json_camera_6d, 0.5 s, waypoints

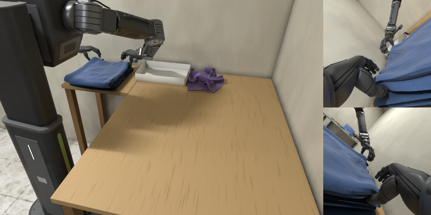R -224 -287 1459, -43 53 73, -66 -74 14, 47, tips 13 10 105, 18 69 105, 3 69 105, -10 69 102, -23 71 91. L -425 -316 1503, 53 66 53, -83 53 17, 47, tips 13 -9 105, 18 -69 105, 4 -69 105, -11 -69 102, -23 -70 92. Base. Camera 612, 0 -84 -54
{"right": {"position": [-0.224, -0.287, 1.459], "rotation": [-0.614, 0.425, -0.665, -0.662, -0.737, 0.140], "gripper": 0.047, "thumb": [0.013, 0.010, 0.105], "index": [0.018, 0.069, 0.105], "middle": [0.003, 0.069, 0.105], "ring": [-0.010, 0.069, 0.102], "little": [-0.023, 0.071, 0.091]}, "left": {"position": [-0.425, -0.316, 1.503], "rotation": [0.172, 0.530, -0.830, -0.828, 0.535, 0.170], "gripper": 0.047, "thumb": [0.013, -0.009, 0.105], "index": [0.018, -0.069, 0.105], "middle": [0.004, -0.069, 0.105], "ring": [-0.011, -0.069, 0.102], "little": [-0.023, -0.070, 0.092]}, "base": [0.000, 0.000, 0.000]}

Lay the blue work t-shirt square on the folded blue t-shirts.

{"right": {"position": [-0.227, -0.282, 1.458], "rotation": [-0.546, 0.449, -0.707, -0.736, -0.660, 0.150], "gripper": 0.029, "thumb": [0.013, 0.023, 0.103], "index": [0.018, 0.059, 0.105], "middle": [0.003, 0.061, 0.105], "ring": [-0.010, 0.061, 0.102], "little": [-0.023, 0.062, 0.091]}, "left": {"position": [-0.426, -0.311, 1.501], "rotation": [0.084, 0.536, -0.840, -0.881, 0.433, 0.188], "gripper": 0.000, "thumb": [0.016, -0.049, 0.093], "index": [0.017, -0.043, 0.100], "middle": [0.003, -0.052, 0.102], "ring": [-0.011, -0.056, 0.102], "little": [-0.023, -0.058, 0.092]}, "base": [0.000, 0.000, 0.000]}
